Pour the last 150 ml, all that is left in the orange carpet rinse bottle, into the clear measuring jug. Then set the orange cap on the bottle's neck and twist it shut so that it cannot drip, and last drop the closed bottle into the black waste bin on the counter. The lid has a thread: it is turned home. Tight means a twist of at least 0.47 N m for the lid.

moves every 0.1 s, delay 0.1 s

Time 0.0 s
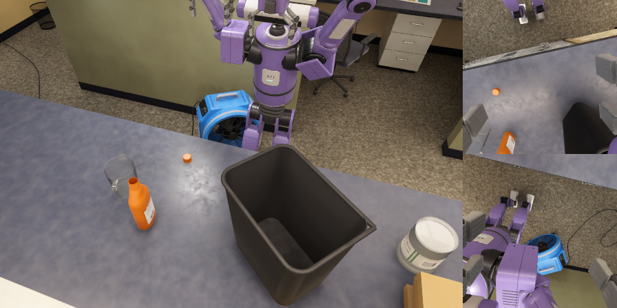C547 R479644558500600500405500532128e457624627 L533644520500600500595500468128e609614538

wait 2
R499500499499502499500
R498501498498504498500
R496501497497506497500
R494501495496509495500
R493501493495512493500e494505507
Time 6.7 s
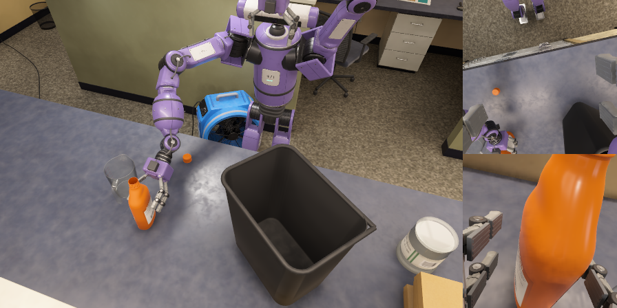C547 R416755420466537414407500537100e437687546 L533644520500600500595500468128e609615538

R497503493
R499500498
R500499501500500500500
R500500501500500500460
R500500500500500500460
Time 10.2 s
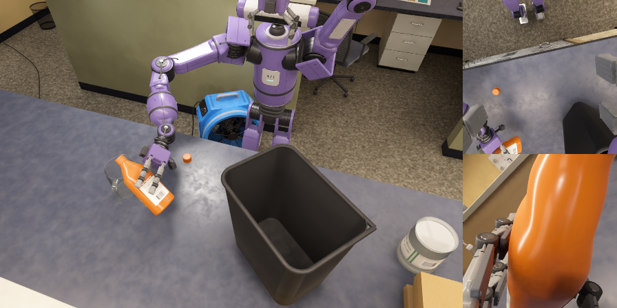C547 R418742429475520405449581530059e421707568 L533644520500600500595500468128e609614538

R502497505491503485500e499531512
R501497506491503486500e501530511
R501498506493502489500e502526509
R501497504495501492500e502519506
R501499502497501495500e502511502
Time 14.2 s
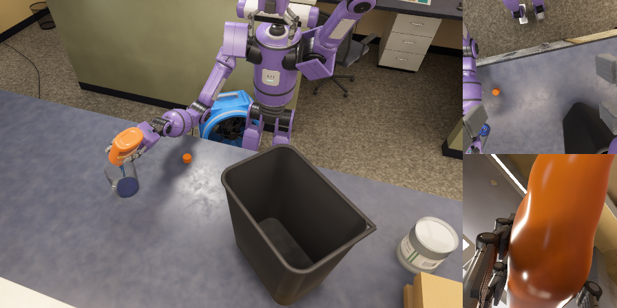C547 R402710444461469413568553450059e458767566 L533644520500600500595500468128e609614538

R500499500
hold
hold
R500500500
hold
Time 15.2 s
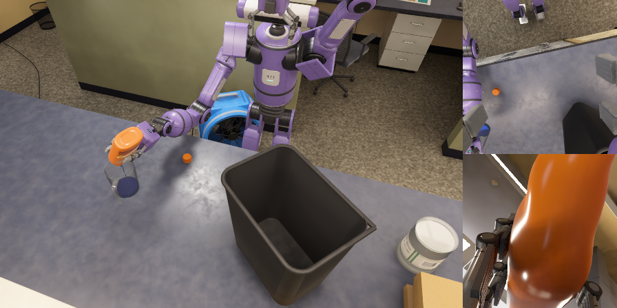C547 R402710444461468414568553450059e458767566 L533644520500600500595500468128e609614538

hold
hold
hold
hold
hold
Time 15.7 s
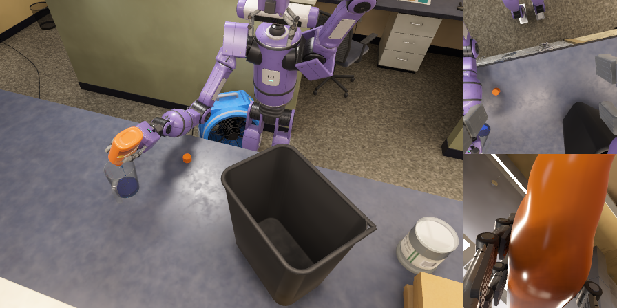C547 R402710444461468414568553450059e458767566 L533644520500600500595500468128e609614538

hold
hold
hold
hold
hold
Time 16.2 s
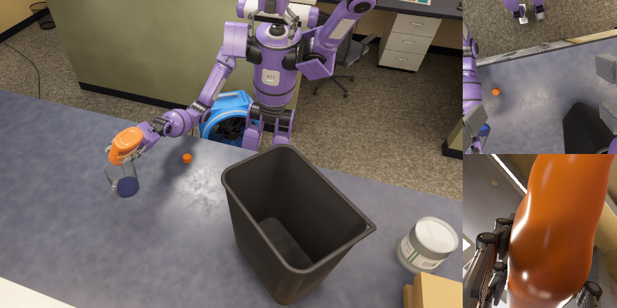C547 R402710444461468414568553450059e458767566 L533644520500600500595500468128e609614538

hold
hold
hold
hold
hold
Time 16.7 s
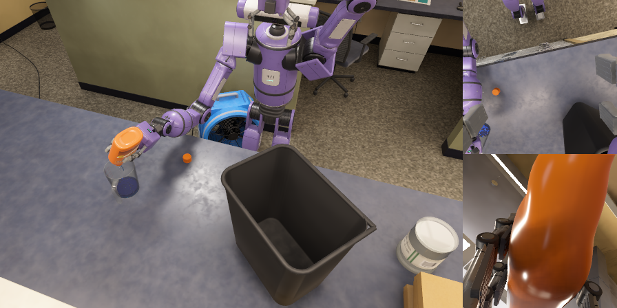C547 R402710444461468414568553450059e458767566 L533644520500600500595500468128e609614538

hold
hold
hold
hold
hold
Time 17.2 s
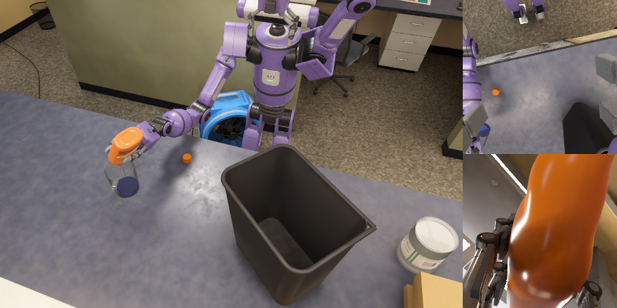C547 R402710444461468414568553450059e458767566 L533644520500600500595500468128e609614538

hold
hold
hold
hold
hold
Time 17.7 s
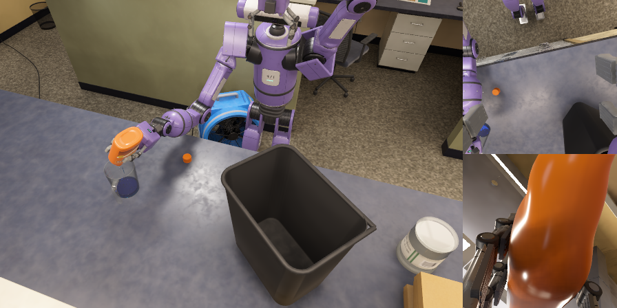C547 R402710444461468414568553450059e458767566 L533644520500600500595500468128e609614538

hold
hold
hold
hold
hold
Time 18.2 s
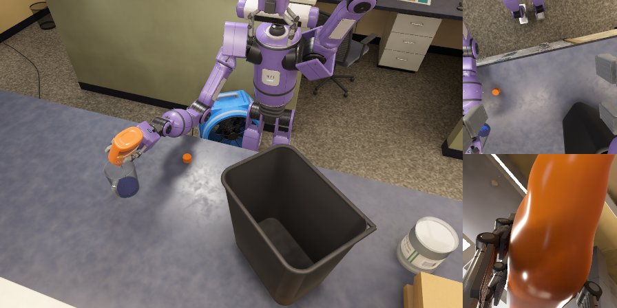C547 R402710444461468414568553450059e458767566 L533644520500600500595500468128e609614538

hold
hold
hold
hold
hold
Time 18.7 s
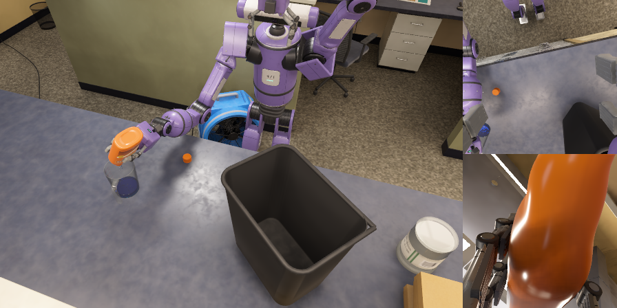C547 R402710444461468414568553450059e458767566 L533644520500600500595500468128e609614538

hold
hold
hold
hold
hold
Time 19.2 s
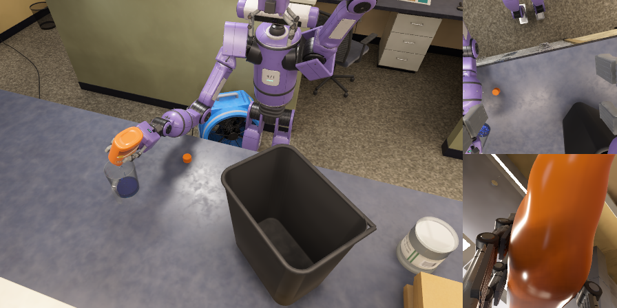C547 R402710444461468414568553450059e458767566 L533644520500600500595500468128e609614538

hold
R504503498503500503500
R507506495505500507500
R511509492508500511500
R513512490510499514500
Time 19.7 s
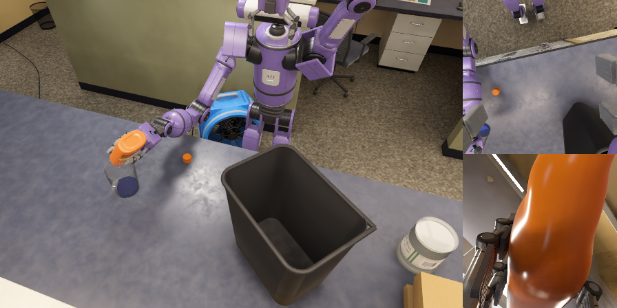C547 R404712443463470412564561453059e457767567 L533644520500600500595500468128e609614538

R513514490511499514500
R513515491511500514500
R512516491511500515500
R511517492511500514500
R510518493511500514500
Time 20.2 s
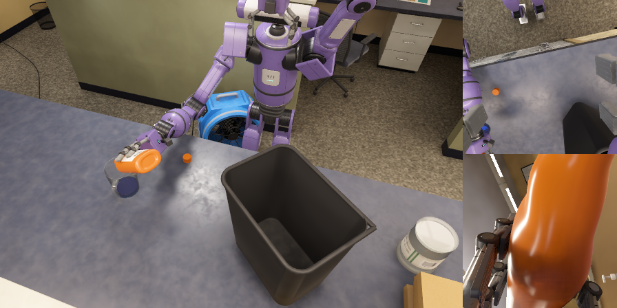C547 R411720437470480407543584468059e451765570 L533644520500600500595500468128e609614538

R510517493510499514500e484491507
R509517494510499514500e483489507
R508517495511500514500
R506516496511500514500
R505515496511499514500
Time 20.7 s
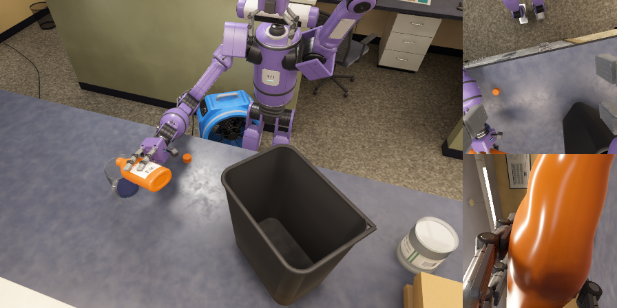C547 R416729434474490404520597485059e444760573 L533644520500600500595500468128e609614538

R507513498510499515500
R509511500509498516500
R513509503508496516500
R517506506506495515500
R519505508505495515500e484488513
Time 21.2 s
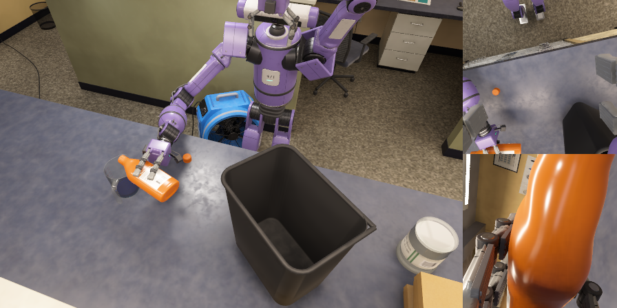C547 R421736434478501402491600503059e436754576 L533644520500600500595500468128e609614538

R520504509505494516500e483486513
R521504509505493516500e484485512
R521503509504493516500e485484511
R521503510504493516500e486483510
R521503509505493516500
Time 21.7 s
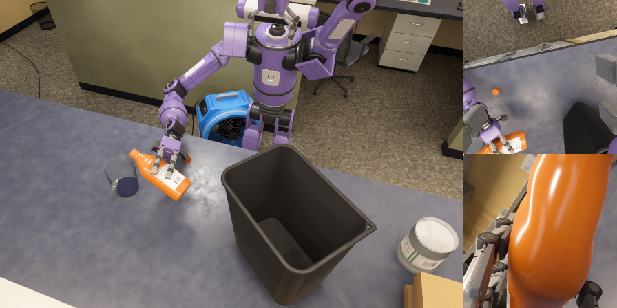C547 R433739439490505401457590509059e429748583 L533644520500600500595500468128e609615538

R520503509505493516500
R520503509505494516500
R521503509504494516500
R521503509504493516500
R521503509505493516500
